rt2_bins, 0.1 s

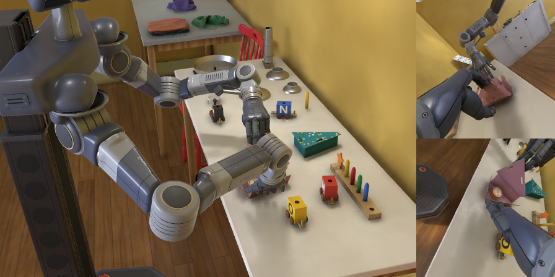R 495 -158 35, -1 -24 -97, 6 97 -24, 28, tips 56 104 75, 26 144 97, 5 151 106, -17 145 97, -40 123 85. L 489 88 100, 0 -40 -91, -1 91 -40, 54, tips 15 -12 125, 24 -81 125, 6 -81 125, -10 -40 66, -21 -39 59. Base. Camera 354 -1183 876, 0 86 -50, 100 -4 -6

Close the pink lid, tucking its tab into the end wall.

0 128 128 128 128 128 128 179 128 128 128 128 128 128 128 128 128 128 128 128 128 128 128 127 123 126 128 128 125 110 128 128 128 128 128 128 128 128 128 128 128 128 128 128 128 128 128 128
